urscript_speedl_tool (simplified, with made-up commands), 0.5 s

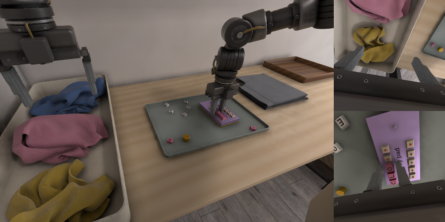R 204 380 524, 0 100 0, 92 0 39, 29. L -215 171 291, 0 100 0, 91 0 41, 110. Camera 423, 1 59 81, 100 -1 0

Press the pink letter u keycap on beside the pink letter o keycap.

right: speedl(in_tool([-0.060, 0.052, -0.053, 0.00, 0.00, 0.28]), a=5)
right: rq_move(186)
left: speedl(in_tool([0.000, 0.001, 0.000, 0.00, 0.00, 0.00]), a=5)
left: rq_move(0)
